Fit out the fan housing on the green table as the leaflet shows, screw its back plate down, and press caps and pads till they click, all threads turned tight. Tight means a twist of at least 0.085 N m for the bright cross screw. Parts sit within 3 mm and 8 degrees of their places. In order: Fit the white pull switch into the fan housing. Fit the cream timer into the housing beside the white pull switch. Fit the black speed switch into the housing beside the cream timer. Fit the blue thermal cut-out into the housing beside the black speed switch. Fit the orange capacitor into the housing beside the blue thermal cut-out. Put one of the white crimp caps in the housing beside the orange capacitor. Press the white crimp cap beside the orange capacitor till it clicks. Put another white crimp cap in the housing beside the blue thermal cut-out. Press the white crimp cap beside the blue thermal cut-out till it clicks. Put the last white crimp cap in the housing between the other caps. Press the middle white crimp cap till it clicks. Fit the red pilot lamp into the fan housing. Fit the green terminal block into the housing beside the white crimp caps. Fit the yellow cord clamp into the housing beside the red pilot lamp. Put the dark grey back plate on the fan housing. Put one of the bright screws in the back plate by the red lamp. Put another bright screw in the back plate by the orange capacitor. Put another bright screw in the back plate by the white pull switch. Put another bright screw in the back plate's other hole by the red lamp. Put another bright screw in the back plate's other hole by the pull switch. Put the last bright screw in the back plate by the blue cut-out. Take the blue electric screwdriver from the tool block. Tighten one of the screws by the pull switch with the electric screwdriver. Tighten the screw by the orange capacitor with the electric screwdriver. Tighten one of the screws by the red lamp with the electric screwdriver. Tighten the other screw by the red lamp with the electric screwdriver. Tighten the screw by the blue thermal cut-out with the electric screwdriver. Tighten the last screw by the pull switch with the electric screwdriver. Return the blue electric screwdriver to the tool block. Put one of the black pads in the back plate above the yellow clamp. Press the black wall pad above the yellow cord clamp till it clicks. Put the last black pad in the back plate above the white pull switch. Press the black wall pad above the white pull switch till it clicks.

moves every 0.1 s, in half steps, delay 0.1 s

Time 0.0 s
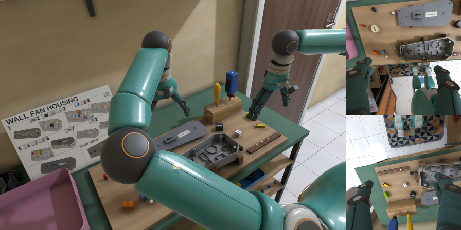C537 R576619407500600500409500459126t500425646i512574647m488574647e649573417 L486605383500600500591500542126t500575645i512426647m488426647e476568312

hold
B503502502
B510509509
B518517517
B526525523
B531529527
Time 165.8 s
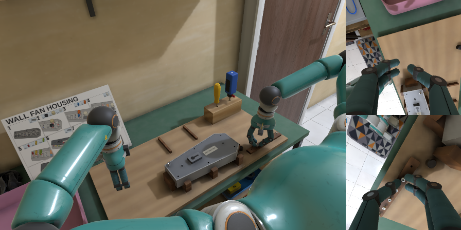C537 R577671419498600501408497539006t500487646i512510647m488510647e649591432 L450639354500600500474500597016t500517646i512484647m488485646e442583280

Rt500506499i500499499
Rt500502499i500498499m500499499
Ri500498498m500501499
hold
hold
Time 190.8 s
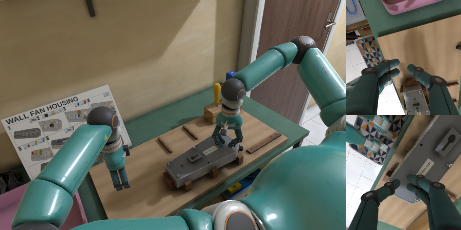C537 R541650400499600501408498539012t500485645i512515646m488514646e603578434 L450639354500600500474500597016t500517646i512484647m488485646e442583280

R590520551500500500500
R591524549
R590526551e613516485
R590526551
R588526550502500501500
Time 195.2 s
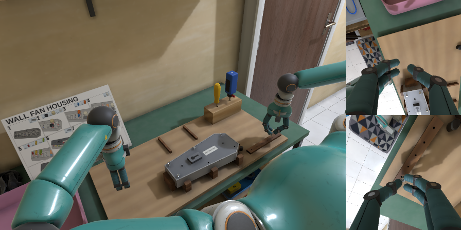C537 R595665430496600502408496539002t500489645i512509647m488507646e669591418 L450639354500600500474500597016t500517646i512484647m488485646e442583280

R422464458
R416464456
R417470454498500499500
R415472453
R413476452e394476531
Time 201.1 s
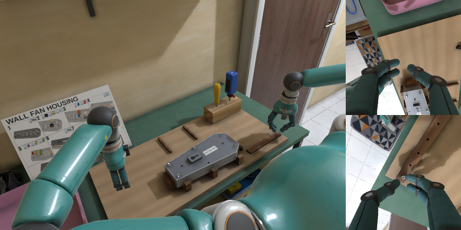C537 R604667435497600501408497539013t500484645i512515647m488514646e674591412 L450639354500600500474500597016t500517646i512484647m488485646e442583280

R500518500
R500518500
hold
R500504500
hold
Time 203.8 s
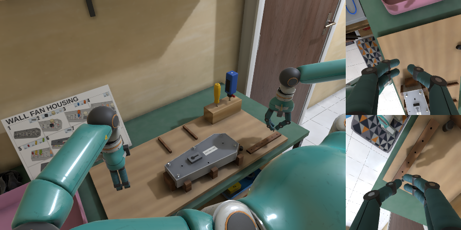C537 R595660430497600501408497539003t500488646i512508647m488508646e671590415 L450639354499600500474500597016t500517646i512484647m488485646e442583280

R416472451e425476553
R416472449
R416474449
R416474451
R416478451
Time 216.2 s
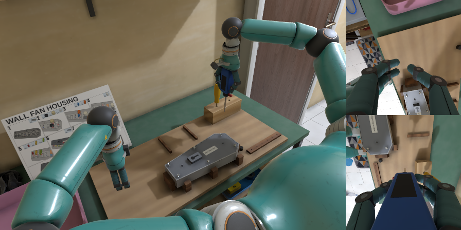C537 R546617444501600501447499585036t500477645i512529646m488529646e618573432 L450639354500600500474500597016t500517646i512484647m488485646e442583280

R467516404e476490495
R470516414e472490494
R480520439e478494496
R489522468
R496512488
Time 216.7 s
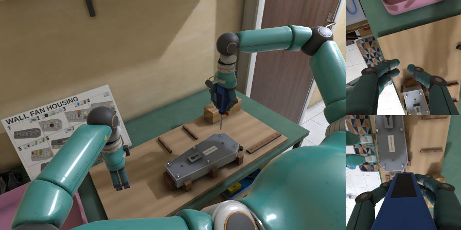C537 R538623422500600501447500585036t500477645i512529646m488529646e612570431 L450639354500600500474500597016t500517646i512484647m488485646e442583280

hold
hold
hold
hold
R500502500496500499500
R501506498495500496500
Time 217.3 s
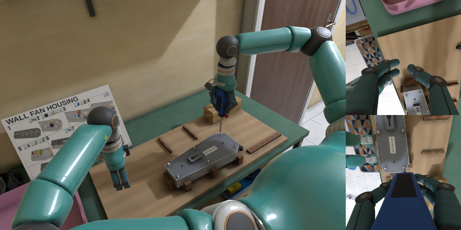C537 R538624421500600500447500585036t500477645i512529646m488529646e612570431 L450639354500600500474500597016t500517646i512484647m488485646e442583280

R501510498
R501510498
R501512498
R500514500
R500516500
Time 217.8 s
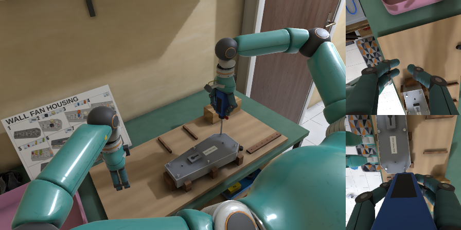C537 R538626421502600498447503585036t500477645i512529646m488529646e611571432 L450639354500600500474500597016t500517646i512484647m488485646e442583280

hold
R501516503
R501518503
hold
hold
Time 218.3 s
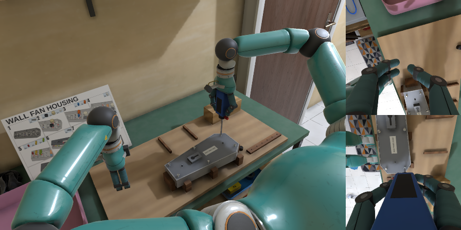C537 R538626421501600498447502585036t500477645i512529646m488529646e611572432 L450639354500600500474500597016t500517646i512484647m488485646e442583280

R499518502
hold
R501518503
R501518503
hold
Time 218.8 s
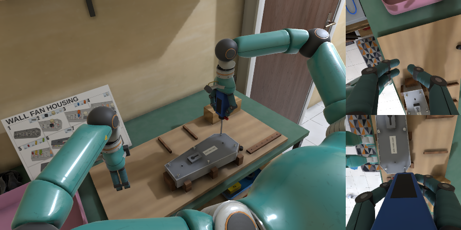C537 R538627421501600498447502585036t500477645i512529646m488529646e611572432 L450639354500600500474500597016t500517646i512484647m488485646e442583280

R499518502
R499518502
hold
R501518503
R502518501
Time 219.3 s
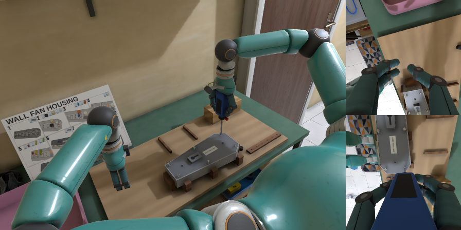C537 R538627421502600498447502585036t500477645i512529646m488529646e611572432 L450639354500600500474500597016t500517646i512484647m488485646e442583280

hold
hold
hold
hold
hold
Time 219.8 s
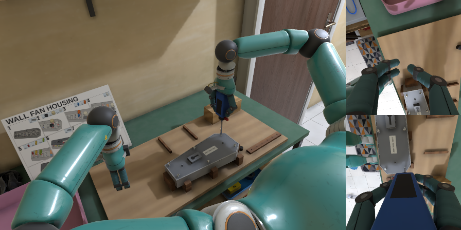C537 R538628421501600498447502584036t500477645i512529646m488530646e611572432 L450639354500600500474500597016t500517646i512484647m488485646e442583280

hold
hold
hold
hold
hold
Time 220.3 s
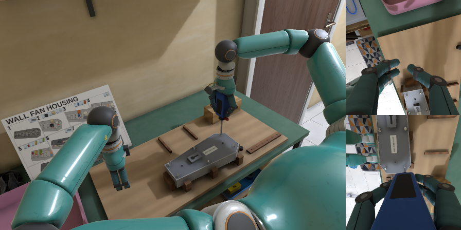C537 R538628421502600498445502584036t500477645i512529645m488530646e611572432 L450639354500600500474500597016t500517646i512484647m488485646e442583280

hold
hold
hold
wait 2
R499510502500498500500
R499506502500494500500
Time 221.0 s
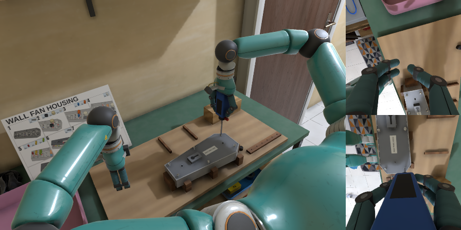C537 R538628421502600498446502584036t500477645i512529645m488530646e611572432 L450639354500600500474500597016t500517646i512484647m488485646e442583280

R499504502500494500500
R499500502500492500500
R501496503500490500500
R502494501500490500500
R500486500500492500500
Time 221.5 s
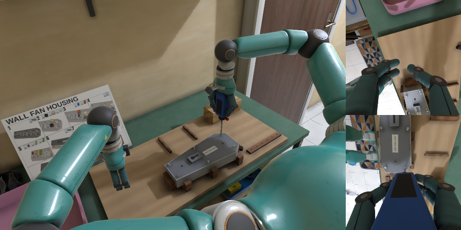C537 R538627421502600498439503579036t500477645i512529646m488530646e611573432 L450639354500600500474500597016t500517646i512484647m488485646e442583280

R498478499
R488476493
R474478484502502501500
R451480471502506501500e451480484
R434482460500508500500e432478477
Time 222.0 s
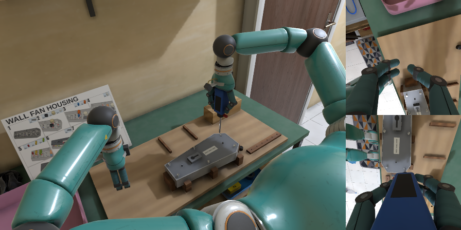C537 R536623419502600498437503578036t500477645i512529646m488530646e608571431 L450639354499600500474500597016t500517646i512484647m488485646e442583280

R422490452500510500500
R420498451500512500500
R425502455500510500500
R434508460500508500500
R455514472501506503500
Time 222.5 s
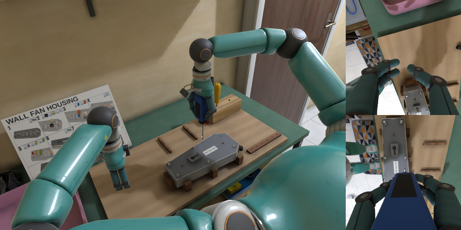C537 R516621407503600498444503583036t500477645i512529646m488530646e587568424 L450639354500600500474500597016t500517646i512484647m488485646e442583280

R479518488e483504494
R494512498e499498497
hold
hold
hold
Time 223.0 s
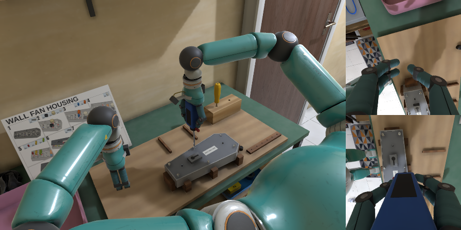C537 R509624404502600499447502585036t500477645i512529646m488530646e581569421 L450639354500600500474500597016t500517646i512484647m488485646e442583280

hold
R500500500498500499500
R498504499
R498508499
R500510500
R502512501
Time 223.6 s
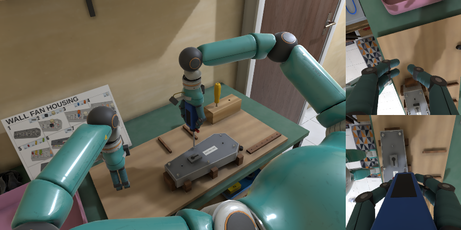C537 R509625404502600498447503584036t500477645i512529646m488530646e580569422 L450639354500600500474500597016t500517646i512484647m488485646e442583280

R500514500
R500516500
R500518500
hold
R499518502
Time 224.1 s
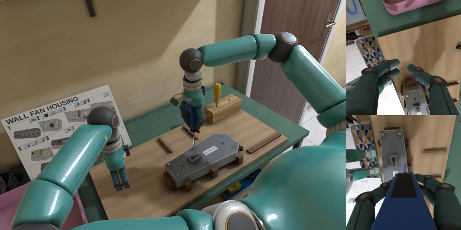C537 R509626404501600498447502585036t500477645i512529646m488530646e581570422 L450639354500600500474500597016t500517646i512484647m488485646e442583280

hold
R499518502
hold
R500520500
hold
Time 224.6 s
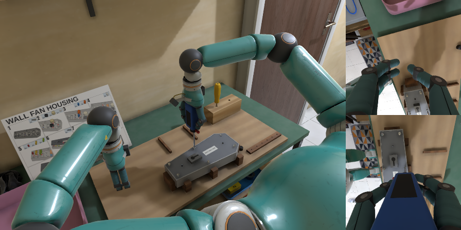C537 R509626404502600498447502585036t500477645i512529646m488530646e580570422 L450639354500600500474500597016t500517646i512484647m488485646e442583280

hold
R499520502
hold
hold
R499520502
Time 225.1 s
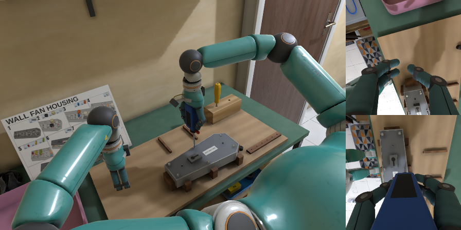C537 R509627403502600498447502585036t500477645i512529646m488530646e580570422 L450639354500600500474500597016t500517646i512484647m488485646e442583280

hold
hold
hold
hold
hold
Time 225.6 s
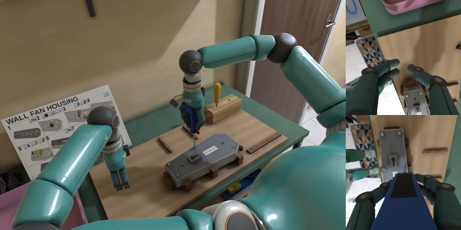C537 R509627404502600498447502585036t500477645i512529646m488530646e580570422 L450639354500600500474500597016t500517646i512484647m488485646e442583280

hold
R500516500
hold
hold
hold
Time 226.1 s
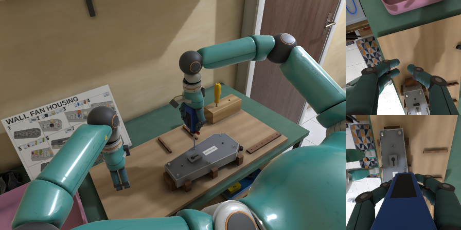C537 R509628404502600498446502584036t500477645i512529646m488530646e580570422 L450639354500600500474500597016t500517646i512484647m488485646e442583280

R499514502498502499500
hold
Ri500483496m500480495
hold
hold
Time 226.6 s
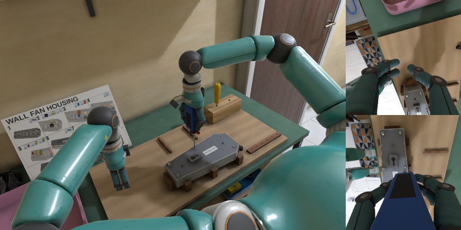C537 R509628404502600498445503584036t500477645i512529645m488530646e580571422 L450639354500600500474500597016t500517646i512484647m488485646e442583280

hold
hold
R502510501500498500500
R502506501500492500500
R499502502498494499500
R499498502498494499500
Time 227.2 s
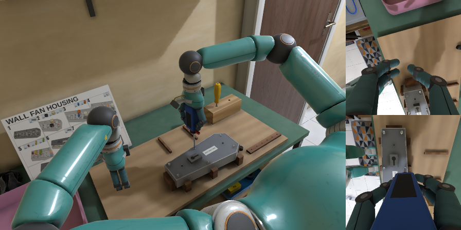C537 R509627404502600498441503581036t500477645i512530646m488530646e580571422 L450639354500600500474500597016t500517646i512484647m488485646e442583280

R502496501500492500500
R502492501500490500500
R500484500500492500500
R499478497
R490476492
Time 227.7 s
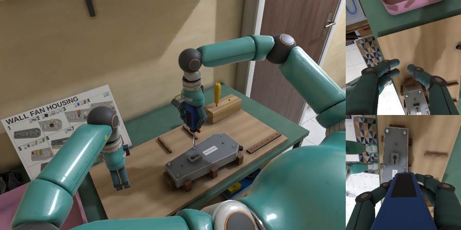C537 R509625404503600498436503577036t500477645i512530646m488530646e580571422 L450639354500600500474500597016t500517646i512484647m488485646e442583280

R478478483500502500500
R459482467500506500500e461488466
R445486454502510501500e447490454
R435490446502512501500e437496446
R431498444500512500500e434506443
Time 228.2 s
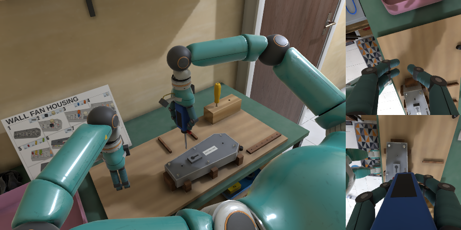C537 R499621396503600498440503580036t500477645i512530646m488530646e572569415 L450639354500600500474500597016t500517646i512484647m488485646e442583280

R436502448499510502500e439508445
R444508456501510503500e449510449
R464514471
R484518485500502500500
R495510496
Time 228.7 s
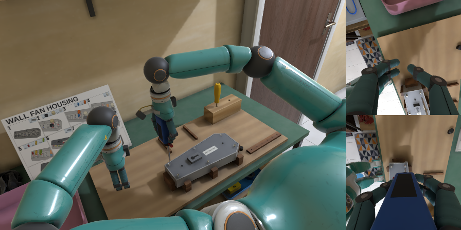C537 R485623384502600498446503584036t500477645i512530646m488530646e557571402 L450639354500600500474500597016t500517646i512484647m488485646e442583280

hold
R500500500
hold
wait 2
R500500500499500502500
R500504500
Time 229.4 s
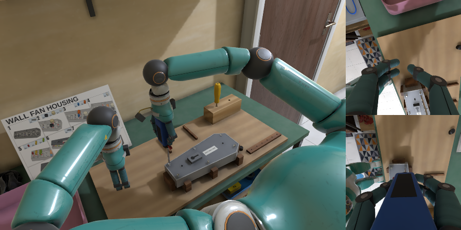C537 R485624384502600498447503584036t500477645i512530646m488530646e556572401 L450639354500600500474500597016t500517646i512484647m488485646e442583280

R500508500
R500510500
R500510500
R500516500
hold
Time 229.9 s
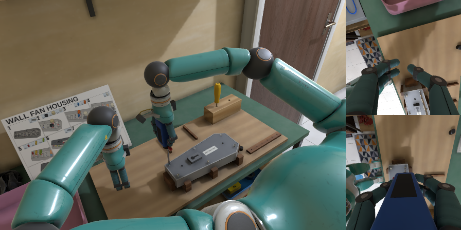C537 R485626384501600498447503585036t500477645i512530646m488530646e556573402 L450639354500600500474500597016t500517646i512484647m488485646e442583280

R499518502
hold
R500518500
hold
R499518502
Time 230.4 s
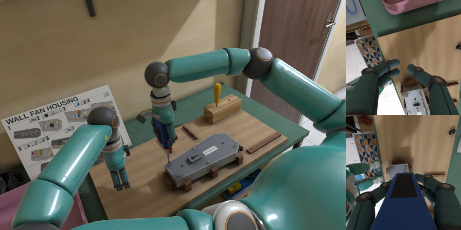C537 R485626384501600498447502585036t500477645i512530646m488530646e556573403 L450639354500600500474500597016t500517646i512484647m488485646e442583280

R499520502
hold
hold
R500520500
hold
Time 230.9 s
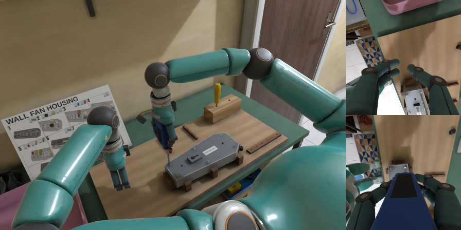C537 R485626384501600498447502585036t500477645i512530646m488530646e556573403 L450639354500600500474500597016t500517646i512484647m488485646e442583280

hold
R497520501
hold
hold
R500520500
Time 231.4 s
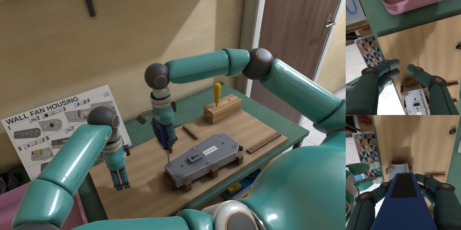C537 R485627384501600498447502585036t500477645i512530646m488530646e556573403 L450639354499600500474500597016t500517646i512484647m488485646e442583280

hold
hold
hold
hold
hold
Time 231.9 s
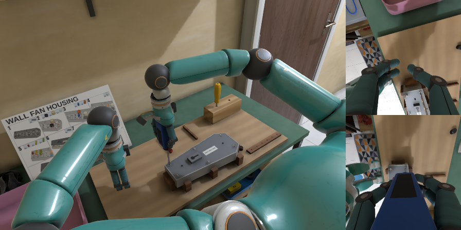C537 R485628384501600498447502584036t500477645i512530646m488530646e556574403 L450639354500600500474500597016t500517646i512484647m488485646e442583280

hold
hold
hold
hold
hold
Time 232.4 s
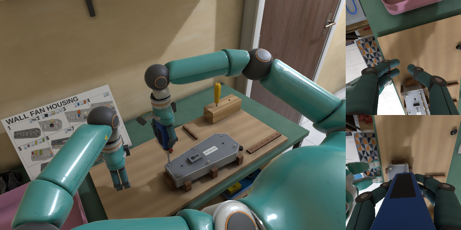C537 R485628384501600498445502583036t500477645i512529645m488530646e556574403 L450639354499600500474500597016t500517646i512484647m488485646e442583280

hold
hold
hold
hold
hold
R497510501498498499500
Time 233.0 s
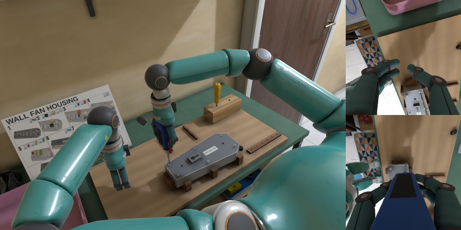C537 R485628384501600498445502584036t500477645i512529645m488530646e556574403 L450639354499600500474500597016t500517646i512484647m488485646e442583280

R499506502498492499500
R499502502500492500500
R500500500500492500500
R500496500500490500500
R500492500500490500500
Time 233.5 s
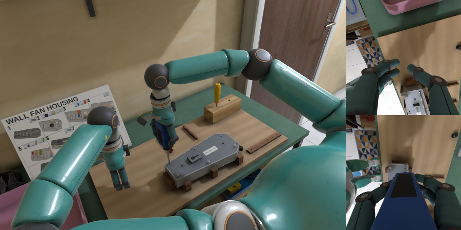C537 R485627384502600498440503580036t500477645i512530646m488530646e556574403 L450639354500600500474500597016t500517646i512484647m488485646e442583280

R500484500500492500500
R501478498
R507476486500502500500
R517478472500508500500e510478495
R530484454500516500500e518468496
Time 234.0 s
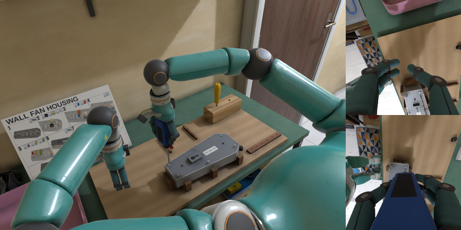C537 R485624383502600498436503577036t500477645i512530646m488530646e556573402 L450639354500600500474500597016t500517646i512484647m488485646e442583280

R538494439500520500500e520470499
R529506451500514500500e513484500
R515514476498508499500e506494502
R507512492e501500503
hold
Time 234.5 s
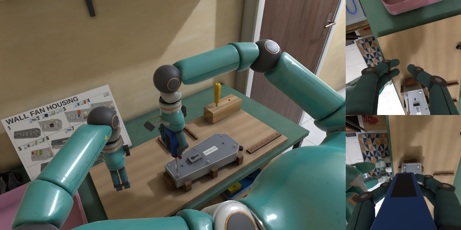C537 R492624372502600498446503584036t500477645i512530646m488530646e560567402 L450639354500600500474500597016t500517646i512484647m488485646e442583280

R500500500500500500500
R500498500
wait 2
R500500500
R500504500
R500508500
R500510500
